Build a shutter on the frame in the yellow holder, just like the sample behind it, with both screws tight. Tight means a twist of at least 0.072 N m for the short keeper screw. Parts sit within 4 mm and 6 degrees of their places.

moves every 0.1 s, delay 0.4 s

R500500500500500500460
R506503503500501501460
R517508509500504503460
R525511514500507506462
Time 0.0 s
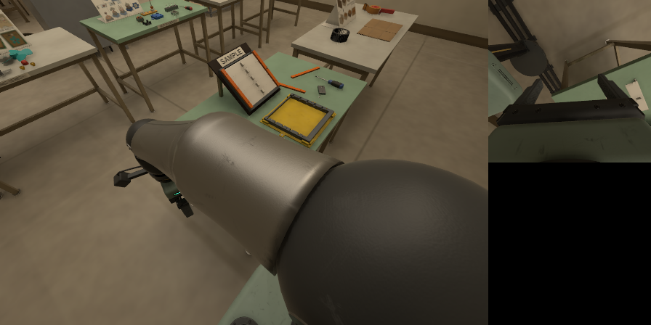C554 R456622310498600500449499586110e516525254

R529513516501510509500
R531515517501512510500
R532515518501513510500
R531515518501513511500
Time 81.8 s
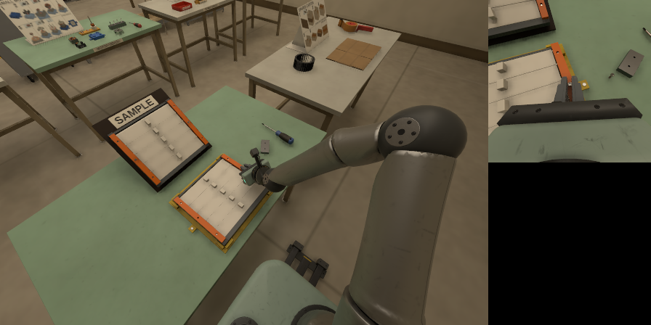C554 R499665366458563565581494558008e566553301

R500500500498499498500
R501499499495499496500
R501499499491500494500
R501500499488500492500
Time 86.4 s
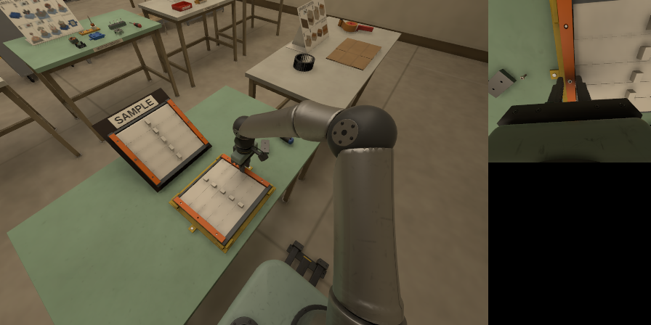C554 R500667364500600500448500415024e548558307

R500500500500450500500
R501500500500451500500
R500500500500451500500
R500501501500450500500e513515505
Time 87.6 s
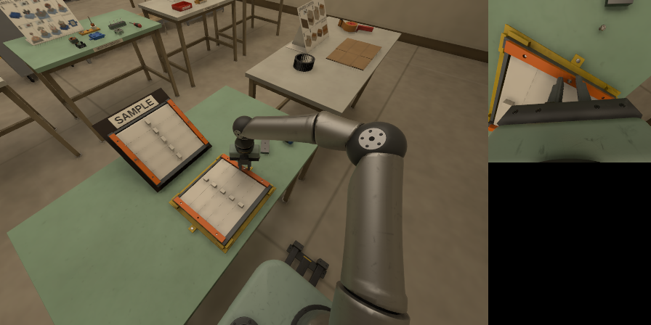C554 R500667365500600500600500497024e565572313

hold
hold
R500500500500504500500
R500500500500523500500
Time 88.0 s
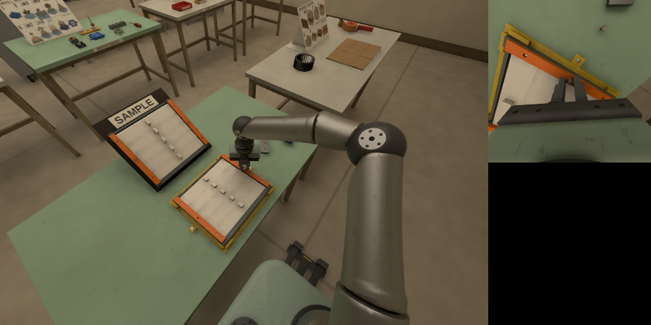C554 R500667365500600500600500498008e565572313

R500500500500543500500
R500500500500551500500e491490497
R500500500500553500500
R500500500500553500500
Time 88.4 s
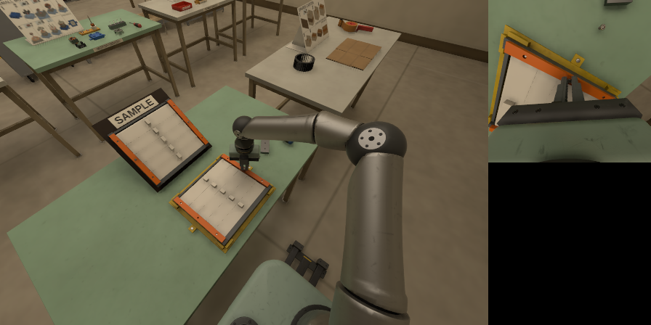C554 R500667365500600500598500482008e564571313

R500500500500553500500
R500500500500553500500
R500500500500553500500
R500500500500552500500e486491496
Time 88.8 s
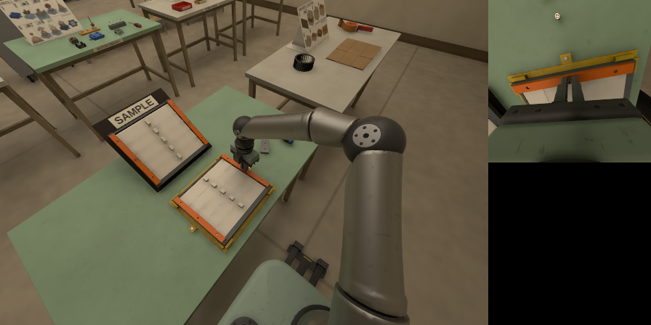C554 R500667365500600500555500416008e559565311

R500500500500552499500
R500500500500553499500
R500500500500553500500
R500500500500553500500
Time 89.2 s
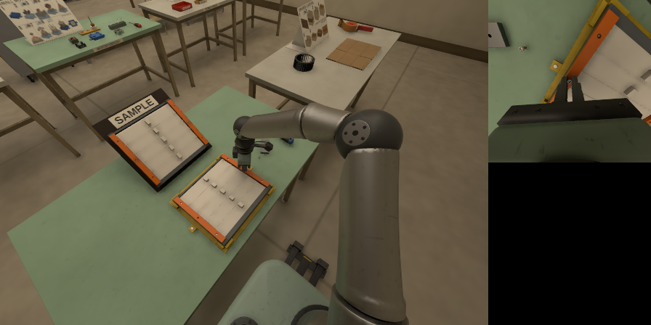C554 R500667364500600500476500403008e552560308

R500500500500553500500
R500500500500552500500e486494495
R500500500500553500500
R500500500500553500500
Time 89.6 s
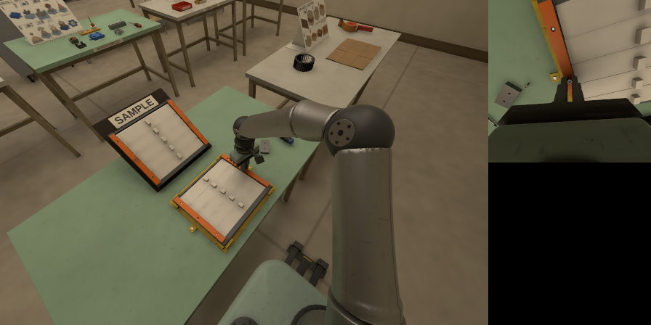C554 R500667364500600500418500443008e547557306

R500500500500552499500
R500500500500553499500
R500500500500553500500
R500500500500553500500
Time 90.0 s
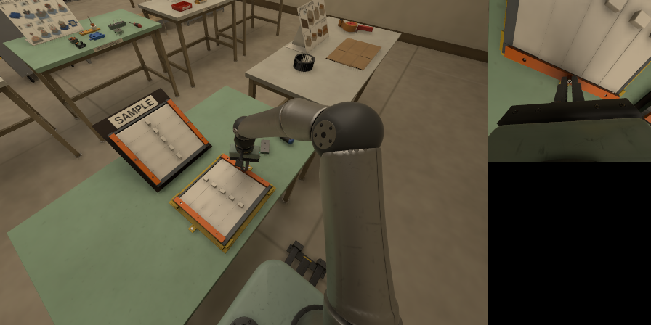C554 R500667364500600500405500532008e538553303

R500500500500552500500
R500500500500552500500e486499495
R500500500500553500500
R500500500500553499500
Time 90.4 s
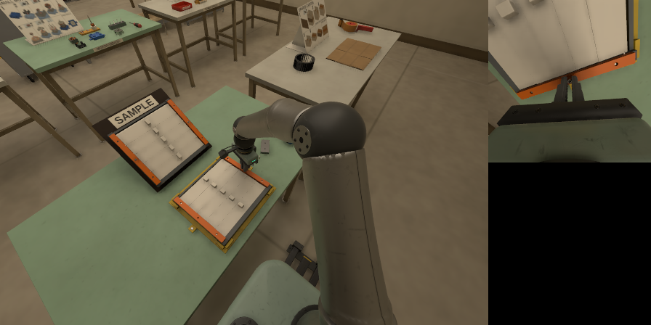C554 R500667364500600500459500591008e529551300

R500500500500553499500
R500500500500552500500
R500500500500549500500
R500500500500530500500
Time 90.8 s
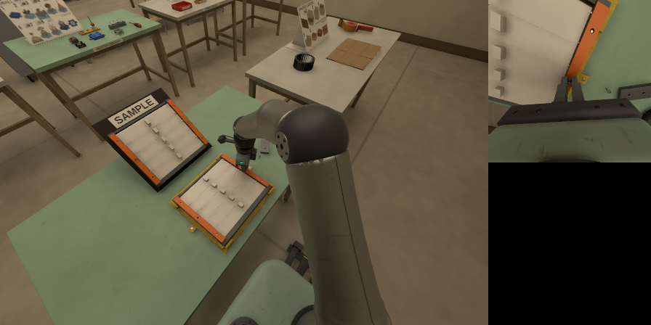C554 R500667364500600500539500592008e522551298

hold
R500500500500501500500
hold
R500500500500500500514
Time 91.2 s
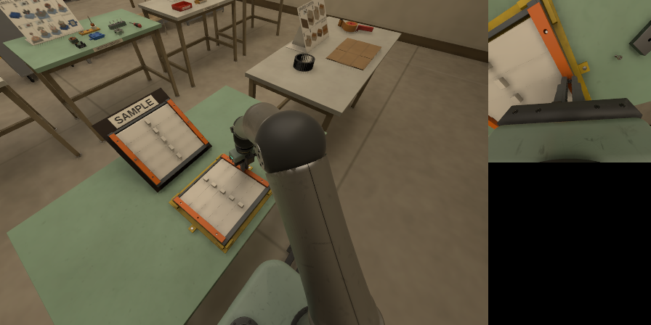C554 R500667365500600500587500549008e515551296

R500500500500500500508
hold
hold
R500500500500496500500
R500500500500477500500
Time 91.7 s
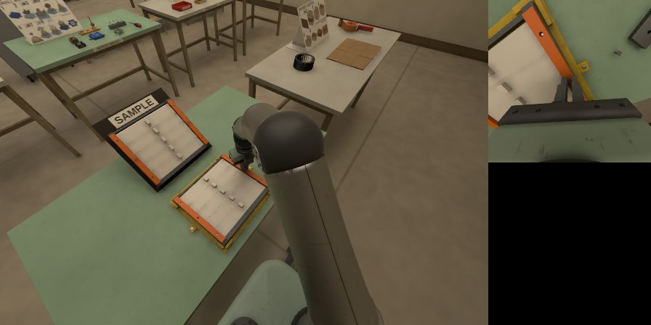C554 R500667365500600500588500547022e515551296

R500500500500457500500
R501500500500449500500
R500500500500447500500
R500500500500447500500
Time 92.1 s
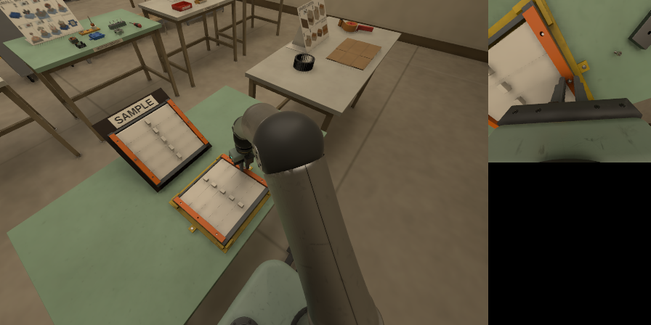C554 R500667364500600500584500554016e517551296

R500500500500447500500
R500500500500448500500
R500500500500448500500
R500500500499447500500
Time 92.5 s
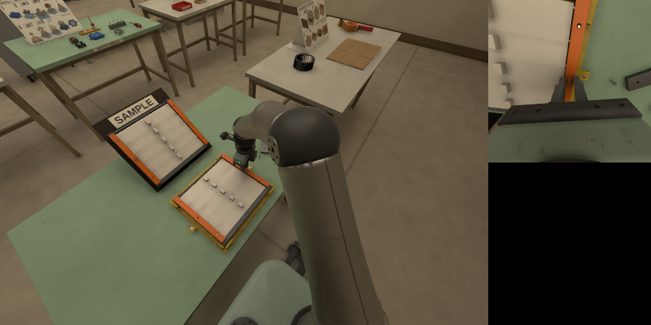C554 R500667364500600500521500598016e524551298

R500500500499447500500
R500500500500447501500
R500500499500447501500
R501501500500448500500
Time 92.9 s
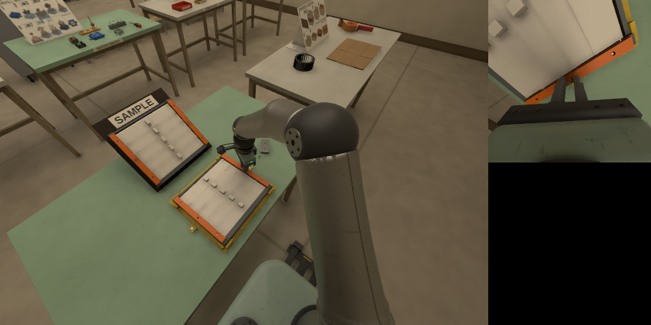C554 R500667364500600500443500582016e531552301

R500501500500448500500
R500500500500447500500e520507507
R500500500500447500500
R500500500500447500500
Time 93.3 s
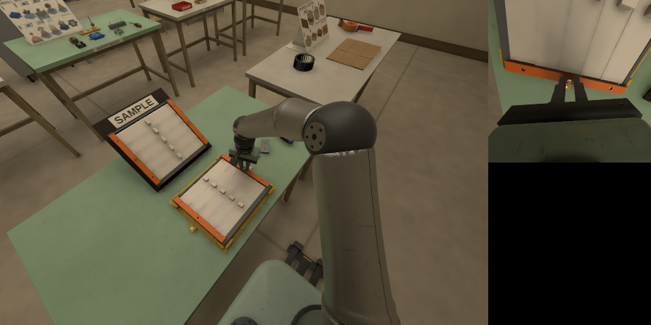C554 R500667364500600500401500514016e539553304

R500500500500447500500
R500500500500448500500
R500500500500448500500
R500500500500447500500
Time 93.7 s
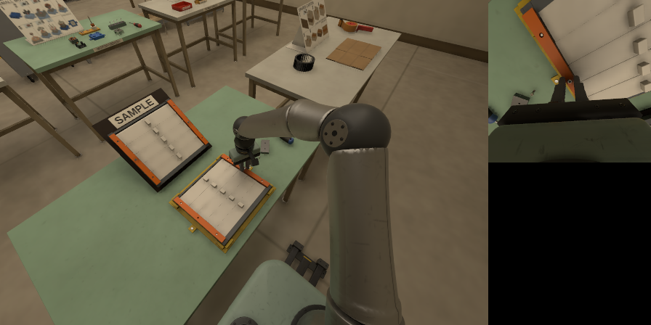C554 R500667364500600500417500445016e545556306

R500500500500447500500e517513506
R500501500500447500500
R500500500500447500500
R500500500500447500500
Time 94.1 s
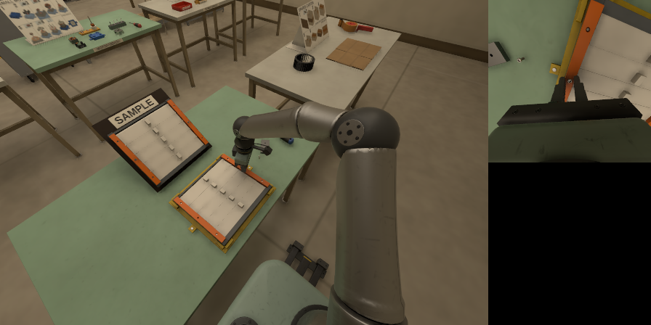C554 R500667364500600500494500400016e553561309

R500501500500447500500
R500500500500447500500
R500500500500451500500e513514505
R500500500500471500500
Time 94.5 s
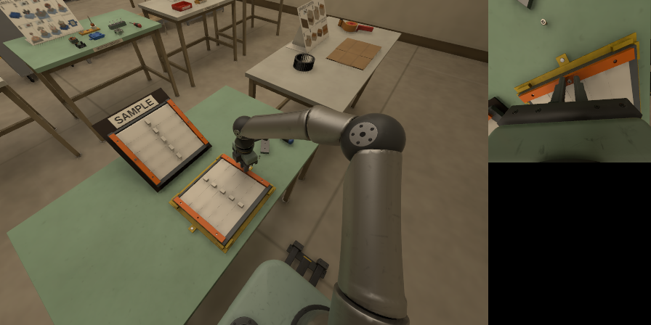C554 R500667364500600500569500428016e560566311

R500500500500491500500
hold
hold
R500501500499500500484
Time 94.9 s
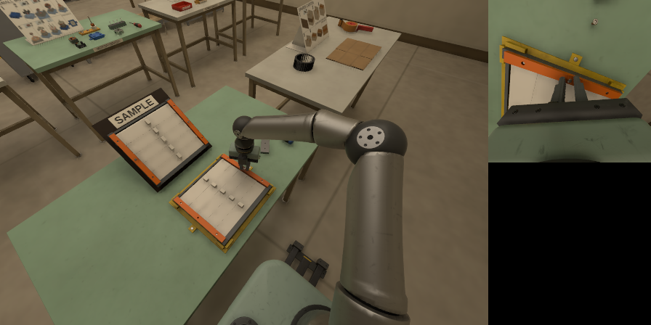C554 R500667364500600500600500494016e565572313

hold
hold
hold
R500500500500504501500
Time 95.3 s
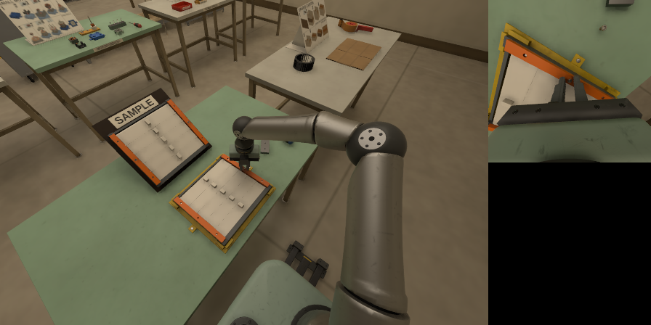C554 R500667364500600500600500497016e565572313

R500500500501523500500
R500500500500543500500
R500500500500551500500
R500500500500553499500
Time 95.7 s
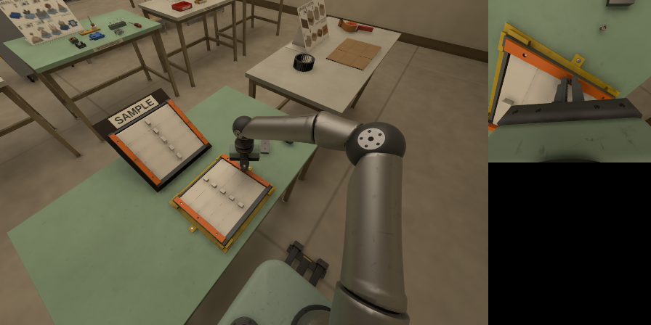C554 R500667364500600499600500497008e565572313

R500500500500553499500
R500500500500553500500e488490496
R500500500500553500500
R500500500500552499500
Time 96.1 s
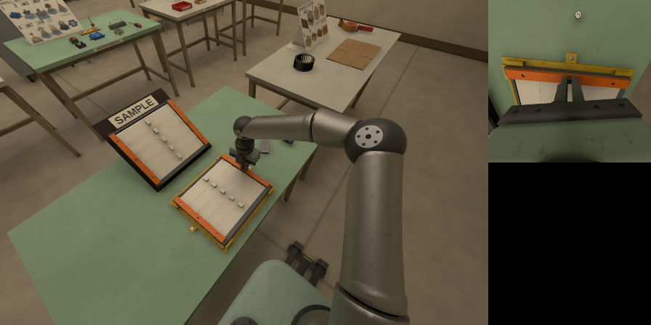C554 R500667364500600500578500437008e559566311

R500500500500552499500
R500500500500553500500
R500500500500553500500
R500500500500553500500
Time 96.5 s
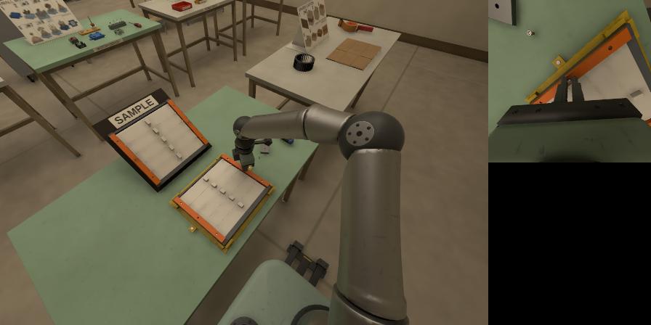C554 R500667364500600500506500400008e553561309

R500500500500553500500e486493495
R500500500500553500500
R500500500500553500500
R500500500499553500500
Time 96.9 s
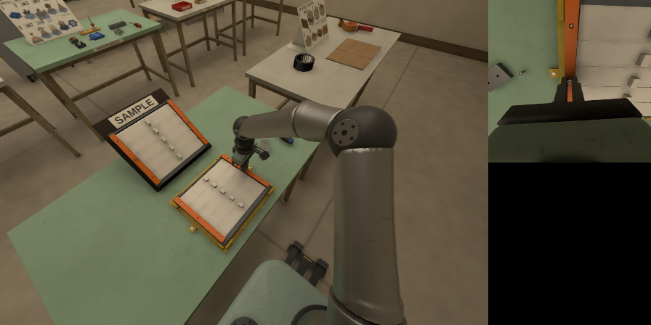C554 R500667364500600500431500427008e546556306

R500500500499552500500
R500500500500552499500
R500500500500552499500
R500500500500553499500
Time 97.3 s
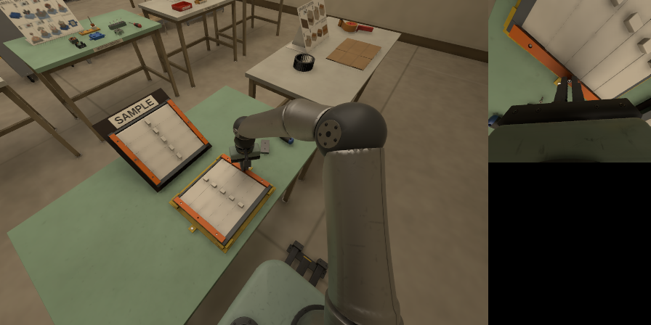C554 R500667365500600500400500502008e539554304

R500500500500553500500
R500500500500552500500e486498495
R500500500500553499500
R500500500500553499500
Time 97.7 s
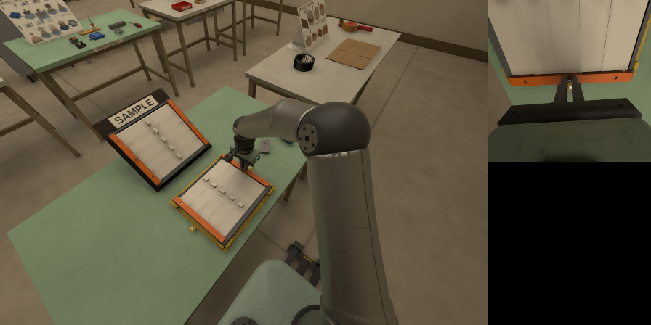C554 R500667364500600499433500574008e530552301

R500500500500553500500
R500500500500552500500
R500500500500552499500
R500500500500549499500
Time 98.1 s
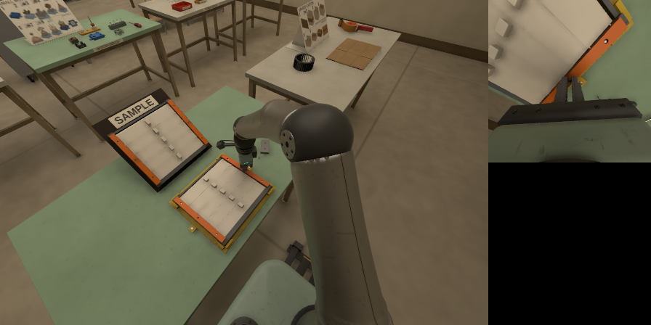C554 R500667364500600499509501600008e523551298

R500500500500530499500
R500500500500510500500
hold
hold
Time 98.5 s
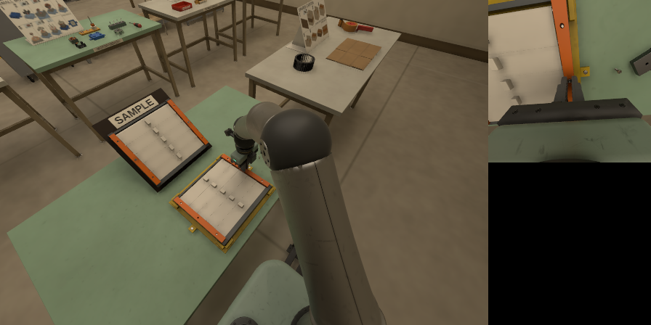C554 R500667364500600499578501562008e515552296

R500500500500500500515
R500500500500500500508
hold
hold
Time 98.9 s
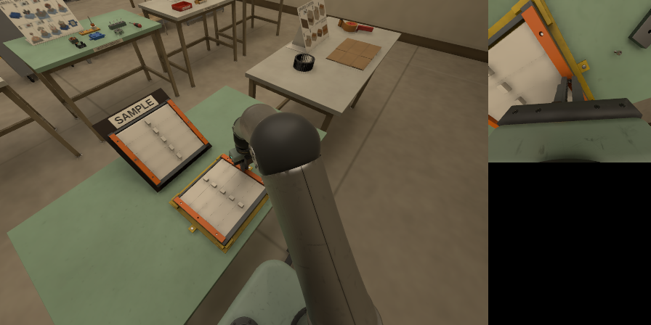C554 R500667364500600499588500547008e514552295

R500500500500487500500
R500500500500466500500
R500500500500452500500
R500500500500447500500
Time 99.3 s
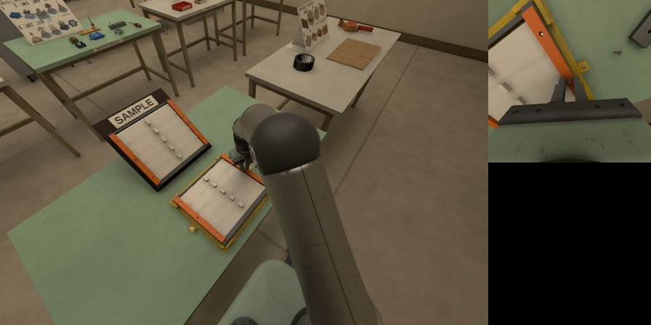C554 R500667364500600499588500547016e514552295

R500500501500447500500
R501500500500448501500
R501500500500447501500
R500499500500447500500
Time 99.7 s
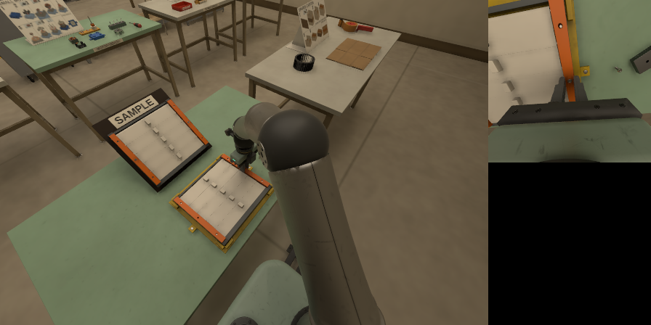C554 R500667364500600499550500587016e520551297

R499500500500448500500
R500500500500448500500
R501500500500447500500
R500501500500447500500
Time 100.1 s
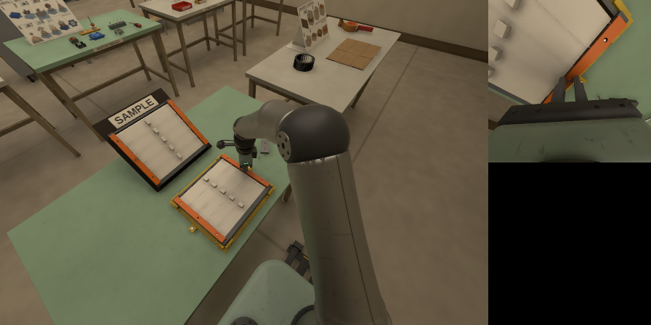C554 R500667365500600500470500595016e527551300

R500501500499447500500
R500500500499447500500e521507507
R500500500500447501500
R500500500500448501500
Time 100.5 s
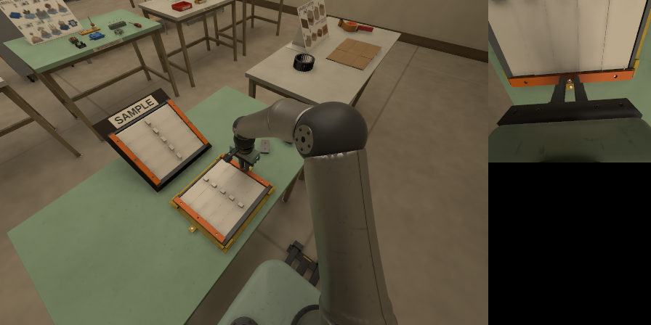C554 R500667365500600500410500543016e535552302

R500500499500448500500
R500500500500447500500
R500500500500447500500
R500500500500448500500
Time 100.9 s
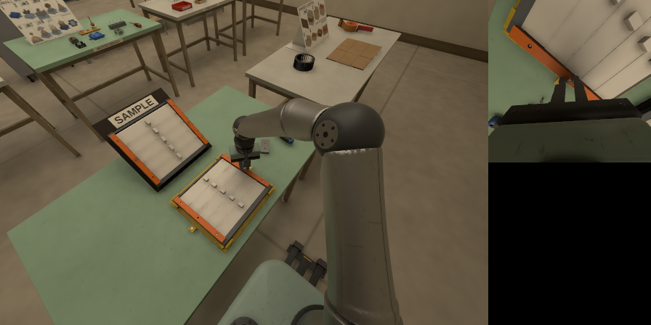C554 R500667365500600500407500463016e543555305

R500500500500447500500
R500501500500447500500
R500500500500447500500e517512506
R500500500500447500500
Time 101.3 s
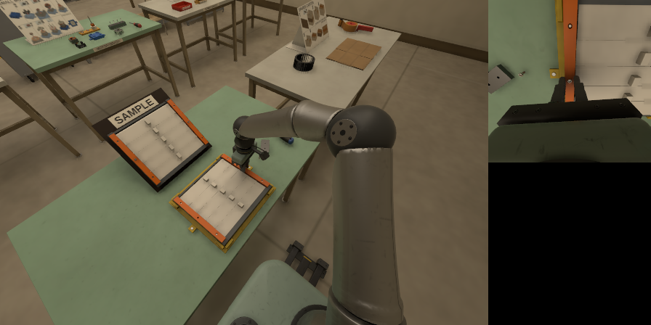C554 R500667365500600500464500407016e550559307

R500500500500447500500
R500500500500447500500
R500501500500448501500
R500501500500448501500
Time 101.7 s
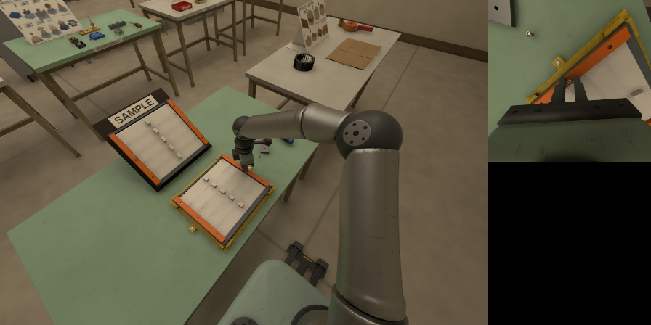C554 R500667364500600500544500410016e557564310

R500500500500460500500e511512504
R500500500500481500500
hold
hold
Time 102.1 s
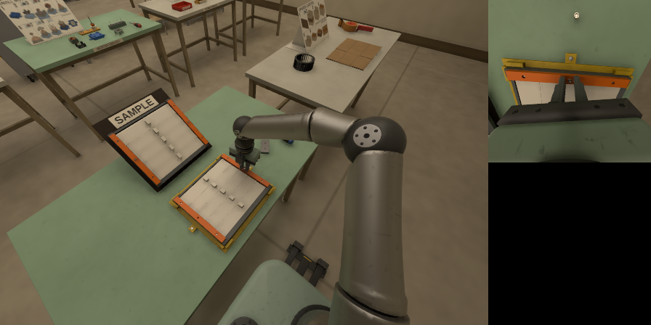C554 R500667365500600500596500471016e563569312

R500500500500500500484
hold
hold
hold
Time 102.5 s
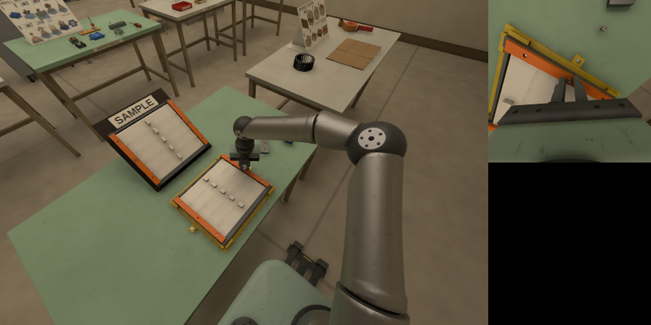C554 R500667365500600500600500498016e564571313

R500500500500504500500
R500500500500523500500
R500500500500544500500
R500500500500552499500
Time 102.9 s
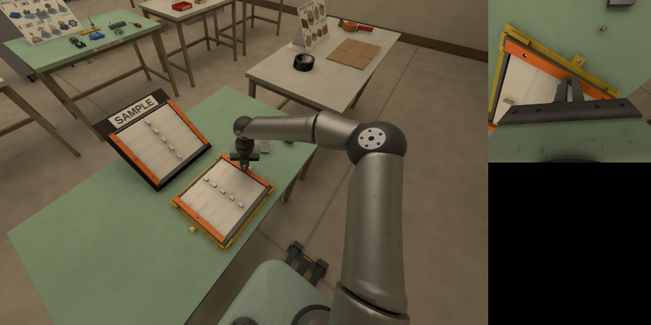C554 R500667365500600500600500498008e564571313

R500500500500552499500
R500500500500552500500
R500500500500553500500e488490496
R500500500500553500500
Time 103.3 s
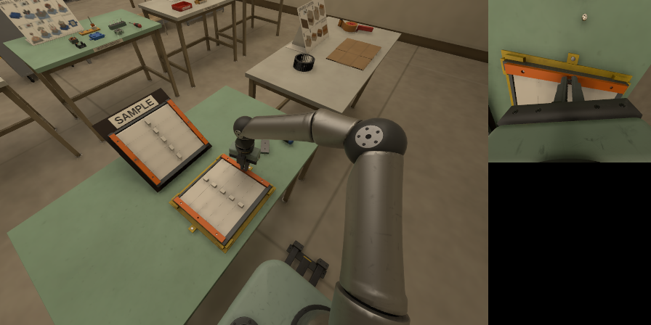C554 R500667365500600500583500445008e560567311

R500500500500553500500
R499500500500553499500
R499500500499553499500
R499500500500553500500
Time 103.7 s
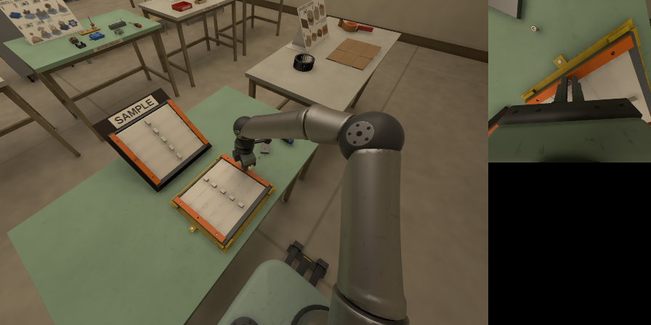C554 R500667365500600500517500401008e555562309

R500500500500553500500
R500500501500553500500
R500500501500552500500e486494495
R500500501500552500500
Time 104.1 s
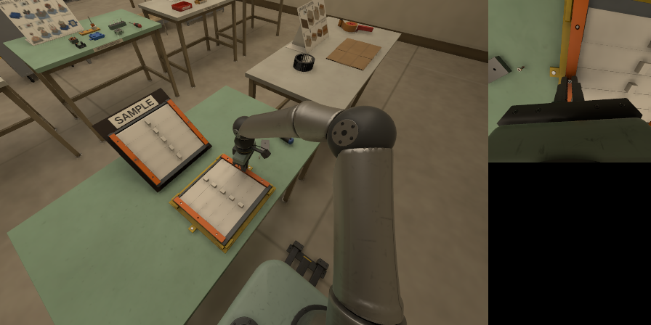C554 R500667364500600499447500415008e549558307

R500500501500553499500
R500500501500553499500
R500500501501553499500
R500500501501553499500
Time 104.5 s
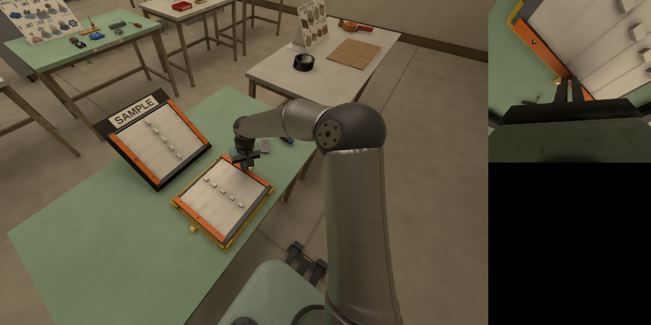C554 R500667364499600499400499491008e540554304

R500500501500553500500
R501500500500552500500
R501500500500552499500e485498495
R501500500500553499500
